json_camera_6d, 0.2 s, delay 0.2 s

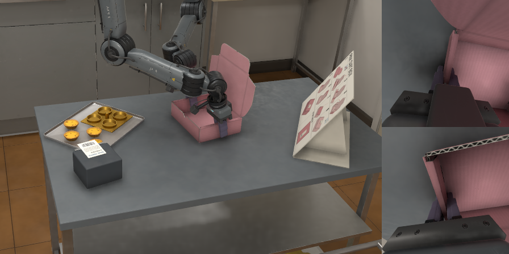R 112 17 1911, 15 79 60, -49 -47 73, 14. L 7 -80 2066, 14 78 60, 49 48 -73, 14. Base. Camera 1006, 6 -86 -51
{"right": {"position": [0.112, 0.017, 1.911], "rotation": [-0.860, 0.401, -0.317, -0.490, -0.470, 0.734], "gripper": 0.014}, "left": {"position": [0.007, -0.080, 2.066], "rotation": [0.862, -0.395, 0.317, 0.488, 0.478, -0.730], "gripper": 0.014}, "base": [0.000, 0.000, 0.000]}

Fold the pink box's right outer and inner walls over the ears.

{"right": {"position": [0.112, 0.018, 1.913], "rotation": [-0.773, 0.625, -0.109, -0.488, -0.476, 0.732], "gripper": 0.009}, "left": {"position": [0.010, -0.081, 2.068], "rotation": [0.776, -0.622, 0.106, 0.485, 0.480, -0.731], "gripper": 0.010}, "base": [0.000, 0.000, 0.000]}
